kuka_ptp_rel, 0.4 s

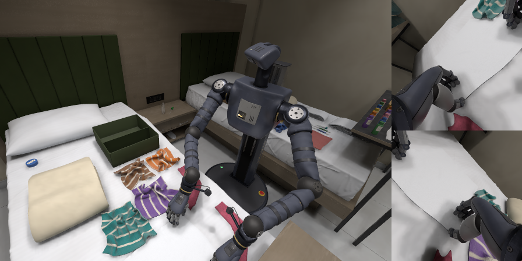R joints 47 1 -56 60 14 -61 42, 647 27 595, 0 0 -100, 99 16 0, 35, tips 15 21 124, 21 72 126, 4 72 125, -12 73 122, -27 75 109. L joints 45 38 -52 69 51 -47 9, 659 275 595, 0 0 -100, -97 26 0, 36, tips 15 -21 124, 21 -72 126, 4 -72 126, -12 -73 122, -27 -75 109. Torso joints 520. Base. Camera 998 371 1437, -64 -53 -56, -68 73 7

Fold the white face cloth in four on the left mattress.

R: PTP_REL {A1 -0.07, A2 -0.07, A3 -0.03, A4 -0.24, A5 -0.07, A6 0.22, A7 0.02}
R: GRIP(35.7)
L: PTP_REL {A1 -0.08, A2 -0.23, A3 -0.03, A4 -0.49, A5 0.04, A6 0.33, A7 -0.25}
L: GRIP(35.8)
